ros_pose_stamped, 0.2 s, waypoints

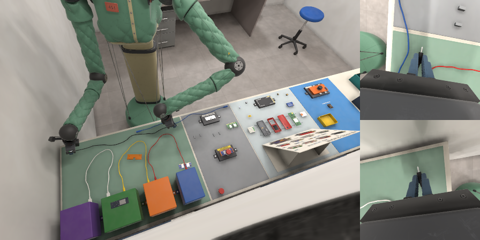R 730 -359 868, 18 -33 -93, -94 -33 -6, 10. L 556 275 865, -2 39 -92, 98 20 6, 10. Base. Camera 1122 243 1949, -49 6 -87, 4 100 5
right_pose: {position: {x: 0.7300, y: -0.3589, z: 0.8685}, orientation: {x: 0.796, y: -0.574, z: 0.172, w: 0.085}}
right_gripper: {position: 0.0102}
left_pose: {position: {x: 0.5557, y: 0.2746, z: 0.8651}, orientation: {x: -0.615, y: -0.763, z: -0.148, w: 0.131}}
left_gripper: {position: 0.0101}
base: {forward: 0.0000, left: 0.0000, turn_left: 0.000}

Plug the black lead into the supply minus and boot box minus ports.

right_pose: {position: {x: 0.7337, y: -0.3431, z: 0.9166}, orientation: {x: 0.823, y: -0.535, z: 0.190, w: 0.030}}
right_gripper: {position: 0.0000}
left_pose: {position: {x: 0.5612, y: 0.2749, z: 0.9076}, orientation: {x: -0.657, y: -0.725, z: -0.184, w: 0.093}}
left_gripper: {position: 0.0000}
